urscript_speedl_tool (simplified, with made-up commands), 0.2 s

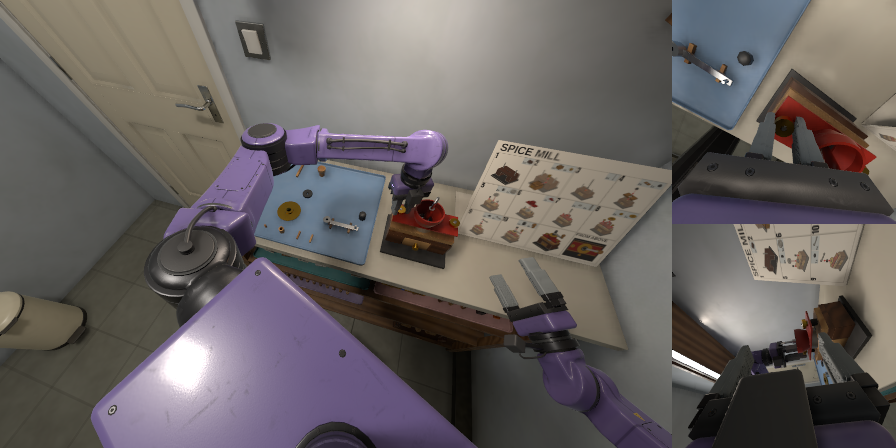R 394 484 174, -14 0 99, 0 100 0, 94. L 188 527 382, 0 100 0, 99 0 13, 27. Base. Head 40 58. Camera 663, 0 85 53, 100 0 0

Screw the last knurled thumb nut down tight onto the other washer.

right: speedl(in_tool([0.000, 0.000, 0.000, 0.00, 0.00, 0.00]), a=5)
right: rq_move(0)
left: speedl(in_tool([0.001, 0.002, 0.000, 0.00, 0.00, 2.22]), a=5)
left: rq_move(255)
set_base([0.000, 0.000, 0.00])
set_head([0.00, 0.00])
